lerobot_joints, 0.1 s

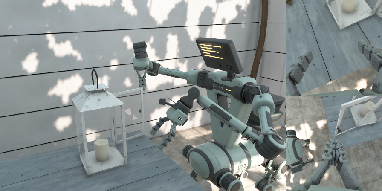R joints 100 50 -63 97 -68 87 -9, 553 -120 991, 22 56 -80, 90 -43 -6, 0. L joints 66 48 -42 108 -121 88 31, 661 220 861, 64 -15 -75, -23 -97 -1, 114. Torso joints 192. Camera 1078 1033 1340, -40 -87 -30, -91 42 -3
{"right_j1.pos": 99.8, "right_j2.pos": 50.1, "right_j3.pos": -63.5, "right_j4.pos": 97.4, "right_j5.pos": -67.7, "right_j6.pos": 86.6, "right_j7.pos": -8.6, "right_grip.pos": 0, "left_j1.pos": 66.2, "left_j2.pos": 48.5, "left_j3.pos": -42.3, "left_j4.pos": 108.0, "left_j5.pos": -121.2, "left_j6.pos": 87.7, "left_j7.pos": 30.9, "left_grip.pos": 98, "t1.pos": 192.1}

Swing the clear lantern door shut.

{"right_j1.pos": 99.7, "right_j2.pos": 45.6, "right_j3.pos": -66.9, "right_j4.pos": 94.0, "right_j5.pos": -72.8, "right_j6.pos": 84.0, "right_j7.pos": -9.0, "right_grip.pos": 0, "left_j1.pos": 66.2, "left_j2.pos": 54.2, "left_j3.pos": -38.7, "left_j4.pos": 105.9, "left_j5.pos": -112.5, "left_j6.pos": 87.7, "left_j7.pos": 21.5, "left_grip.pos": 100, "t1.pos": 192.7}
